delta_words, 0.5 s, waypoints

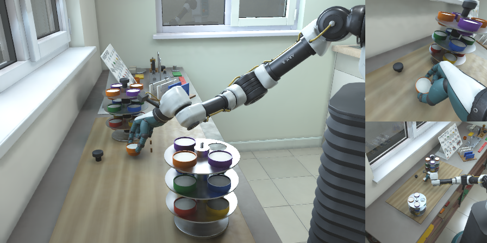R -166 455 958, -40 89 -24, -52 0 85, 29, tips 15 16 124, 15 75 125, 6 44 72, -10 40 63, -21 39 57. Base. Camera 504, 0 36 93, 100 1 0

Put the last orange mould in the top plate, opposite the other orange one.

R right 44 up 71 near 52 ccw 4 tipleft 1 close 15t501515497i502486498m500500495r500500495l500501496 B500500500
